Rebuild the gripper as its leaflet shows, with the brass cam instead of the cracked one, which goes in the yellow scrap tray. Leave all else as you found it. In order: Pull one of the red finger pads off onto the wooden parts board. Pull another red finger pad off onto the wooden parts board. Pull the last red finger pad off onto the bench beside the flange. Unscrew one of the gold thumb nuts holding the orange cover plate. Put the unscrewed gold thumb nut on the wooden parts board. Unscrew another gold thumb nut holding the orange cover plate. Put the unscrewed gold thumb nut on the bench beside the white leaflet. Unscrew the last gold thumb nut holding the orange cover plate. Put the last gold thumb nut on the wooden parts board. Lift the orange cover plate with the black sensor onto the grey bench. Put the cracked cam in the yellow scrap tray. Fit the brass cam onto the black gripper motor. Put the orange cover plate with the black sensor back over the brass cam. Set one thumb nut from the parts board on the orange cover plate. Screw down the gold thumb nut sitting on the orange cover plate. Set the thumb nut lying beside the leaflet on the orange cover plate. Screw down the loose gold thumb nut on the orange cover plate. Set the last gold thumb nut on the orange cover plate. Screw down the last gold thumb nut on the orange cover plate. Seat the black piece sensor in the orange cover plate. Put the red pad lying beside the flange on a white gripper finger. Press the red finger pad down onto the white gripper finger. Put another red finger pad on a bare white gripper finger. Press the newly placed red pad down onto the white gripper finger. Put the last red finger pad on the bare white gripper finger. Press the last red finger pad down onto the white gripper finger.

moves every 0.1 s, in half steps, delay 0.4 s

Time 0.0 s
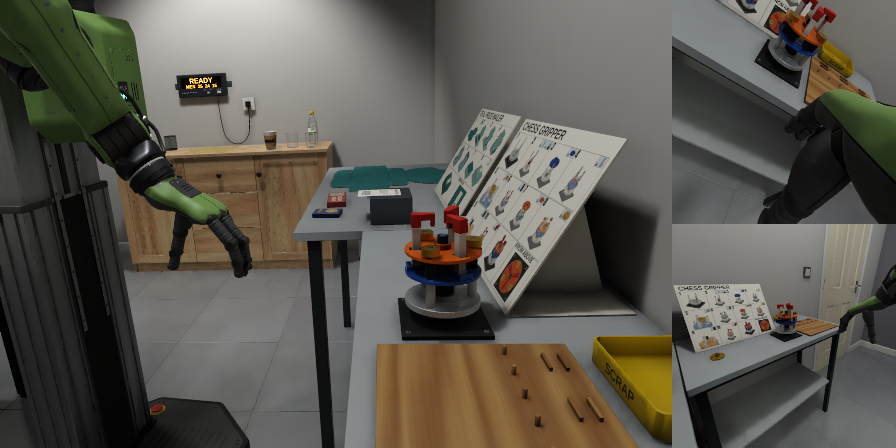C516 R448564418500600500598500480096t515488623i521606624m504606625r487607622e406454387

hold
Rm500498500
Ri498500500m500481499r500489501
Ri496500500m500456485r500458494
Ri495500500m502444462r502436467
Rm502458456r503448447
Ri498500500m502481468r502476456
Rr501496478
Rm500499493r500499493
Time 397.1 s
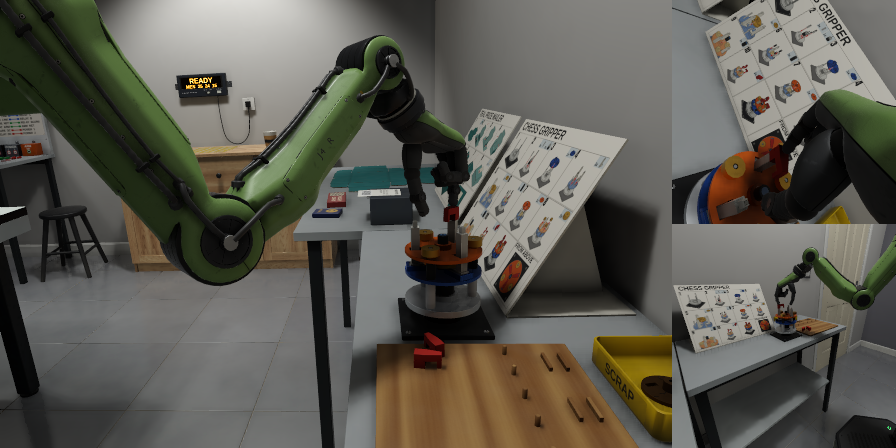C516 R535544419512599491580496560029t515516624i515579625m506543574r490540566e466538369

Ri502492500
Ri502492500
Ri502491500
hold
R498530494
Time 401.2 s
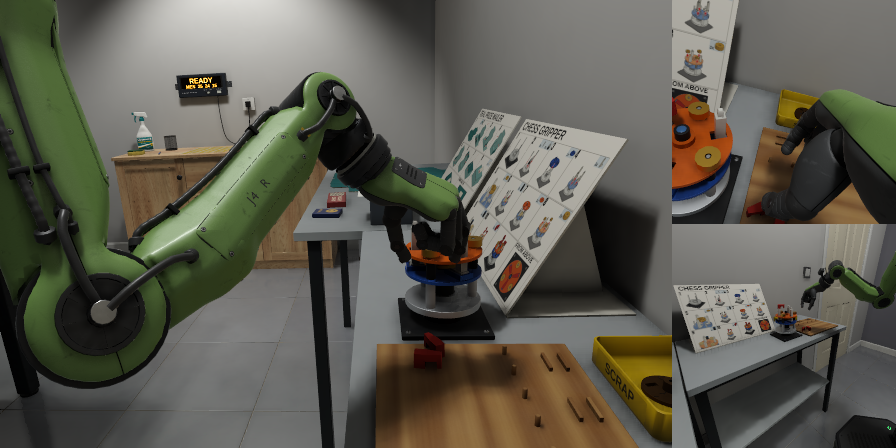C516 R526553387512594531595497470028t515517624i515577625m506543574r490540566e454540326

R498574494500486498500
R500554498500490498500
R500528500500494500500
hold
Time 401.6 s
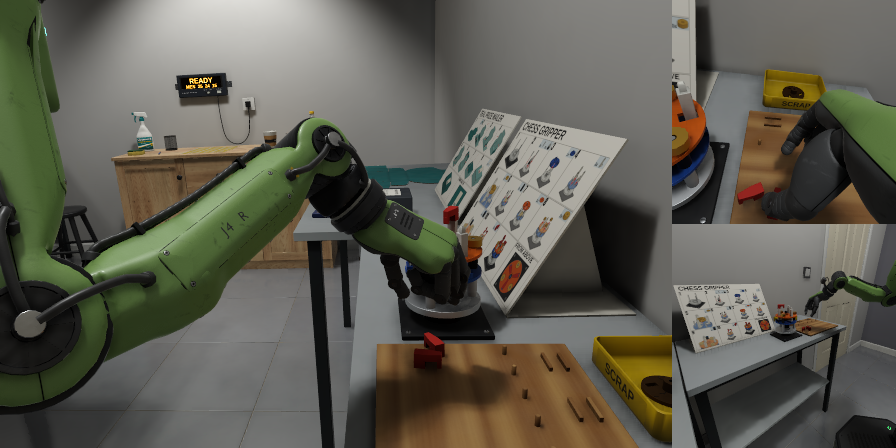C516 R524565381514592537593501463028t515517624i515577625m506543574r490540566e447538316

hold
R500500500
R500502500
R500510500498498500500
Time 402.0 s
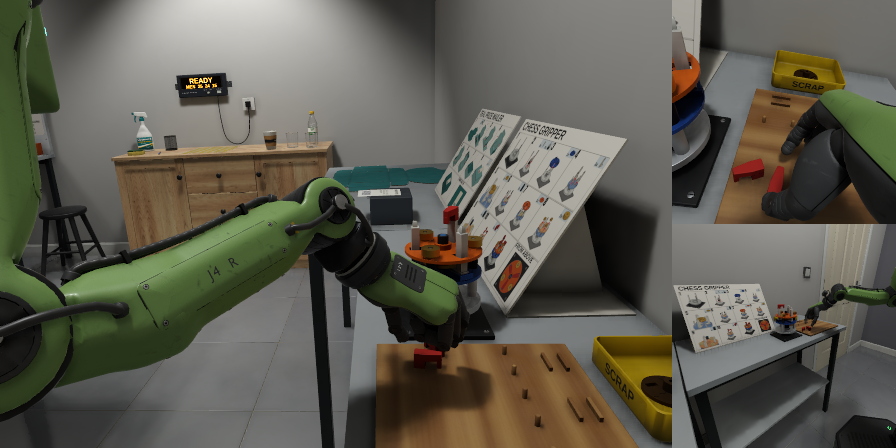C516 R524577380511592538596500470028t515517624i515577625m506543574r490540566e443538315

R500520500496494500500
R502524502498494500500
R500524500
R500518500500498500500
R500514500
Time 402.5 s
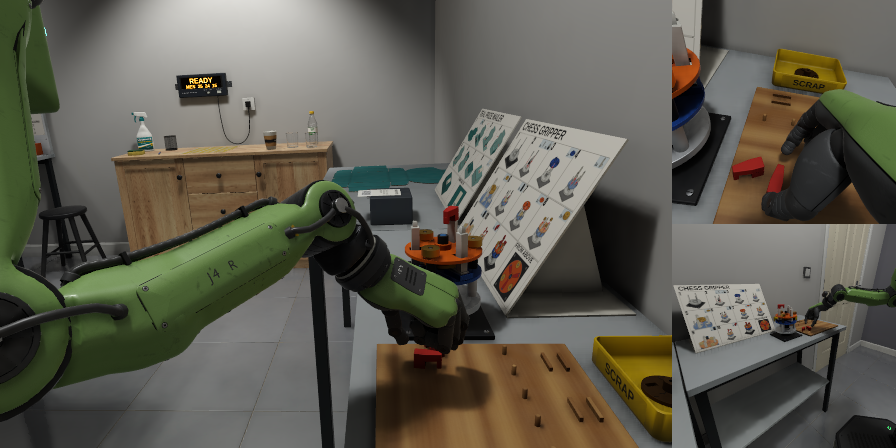C516 R524578380511592538596500471028t515517624i515577625m506543574r490540566e443538315

R500506500500498500500
hold
hold
R500500500
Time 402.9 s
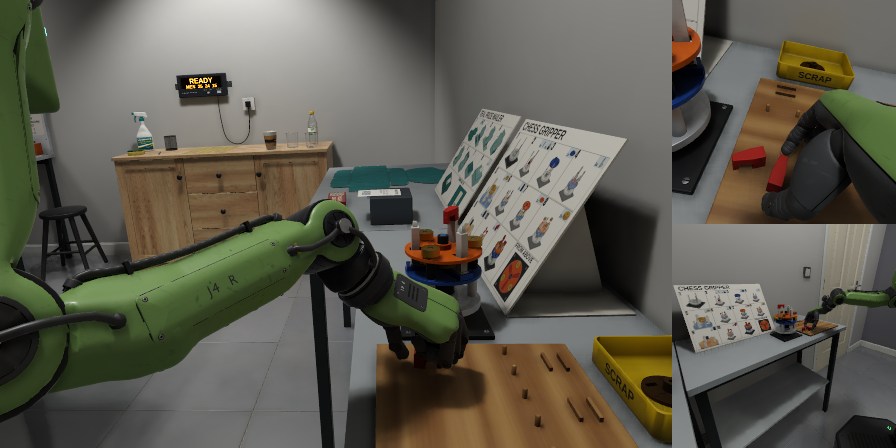C516 R524583380510592537597500474028t515517624i515577625m506543574r490540566e441539316

Rt500505500i499496500
hold
Rt500505500i500496500
Rt500504500i500495500
Rt500503500
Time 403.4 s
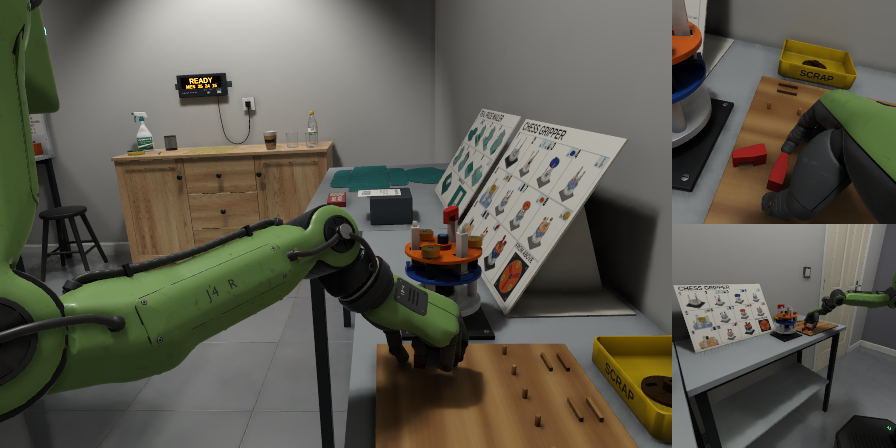C516 R524584380510592537597500475027t515517624i515576625m506543574r490540566e441539317

Rt500503500i500495500
Rt500503500i500495500
Rt500502500i500497500
Rt501508498i502492498m500500498r500500498
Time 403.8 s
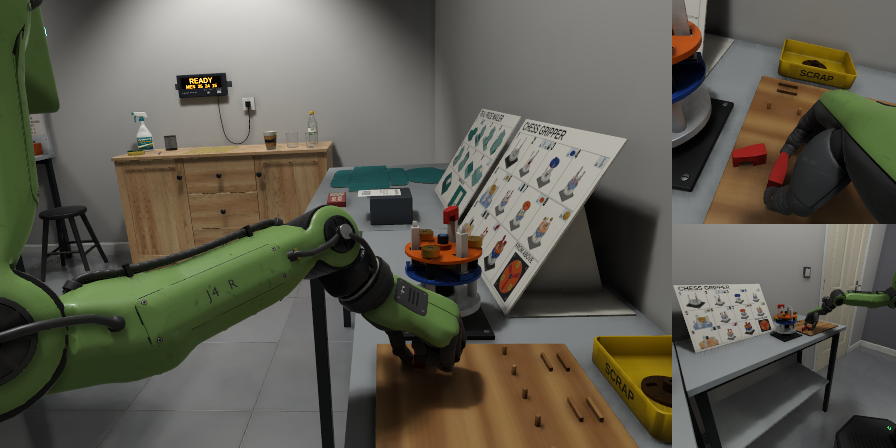C516 R524584380510592537597500475020t515523624i515571625m506543574r490540566e441539317

Rt501513497i502487496m500500497r500500497
Rt501514497m500500497
Rt501514497i501486497m500500497r500500497
R500498500m500500497r500500497
R500492500500502500500i502487497m500500497
R500482500m500500497r500500497
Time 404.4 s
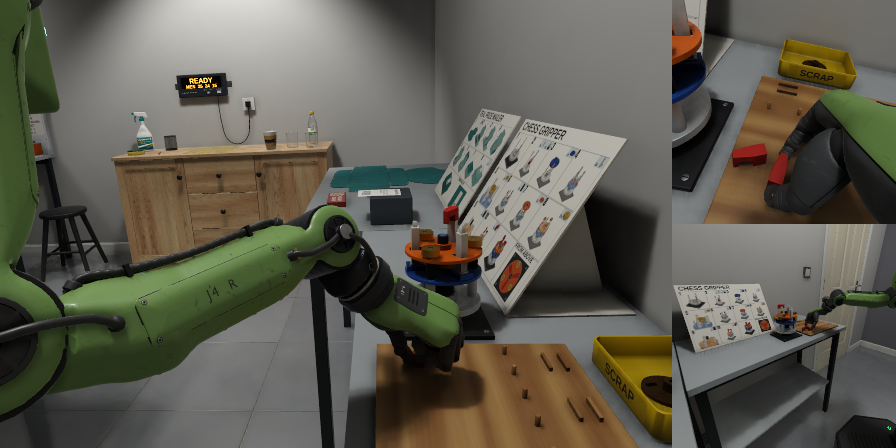C516 R524584380510592537597500475016t515524624i516568625m507543572r490540564e441539317

R500464502500506500500
R499444508500510500500m500500497r500501497
R502422520500510502500
R503410534500508500500
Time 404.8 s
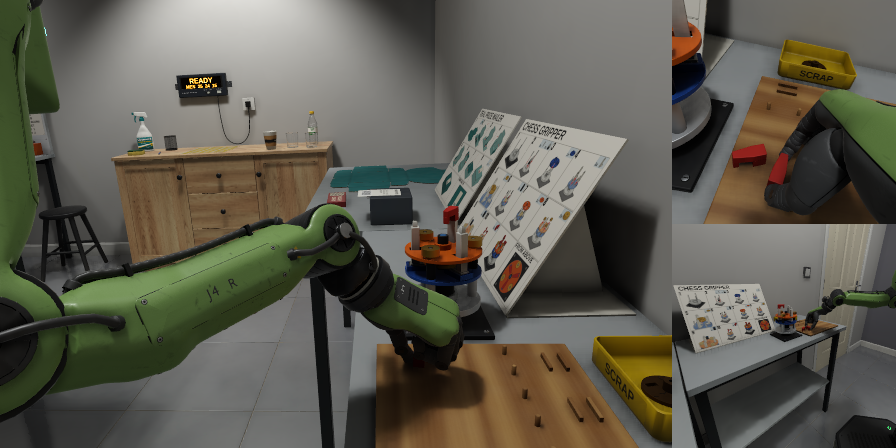C516 R524582380510592537597500474016t515524624i515568625m507543568r490540560e442539316

R506412553498498500500m500501498r500501499
R507422569498488498500
R510430581498482498500
R512436585498480500500
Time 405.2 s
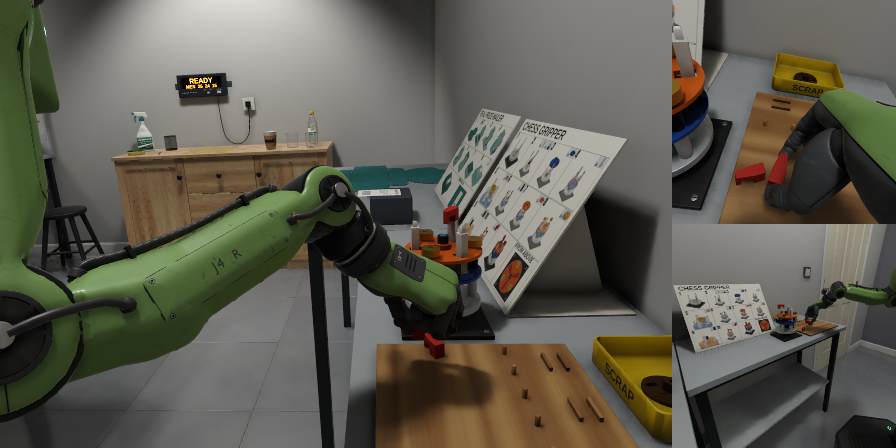C516 R524572382511592537595501469016t515524624i516568625m507543565r490541557e445539317

R511438587500478500500
R512442585502478500500
R509460571502482500500
R506480555502484502500
